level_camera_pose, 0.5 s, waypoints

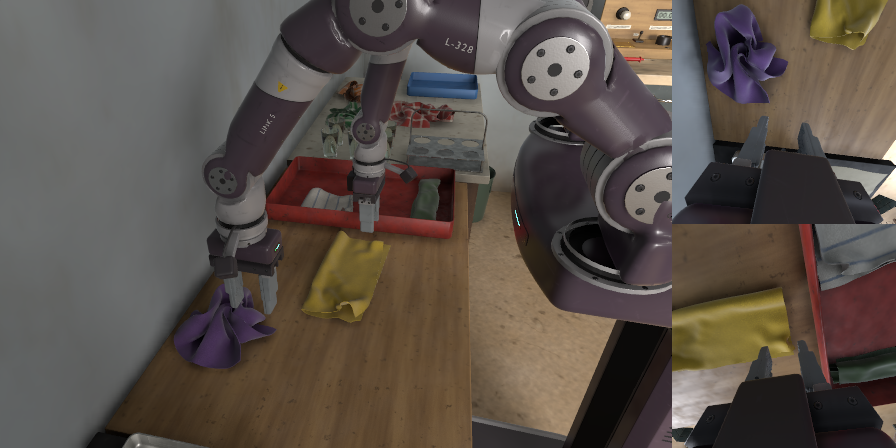R 67 571 886, 3 100 -1, 30 0 95, 39. L -134 490 541, 0 100 0, 97 0 -26, 44. Base. Camera 1419, -1 55 84, 100 2 0
R517643471503600499530500595039 L466622385500600500597500474044 B500500500

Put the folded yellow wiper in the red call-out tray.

R515656471498600496531505595039 L466622385499600500597501474044
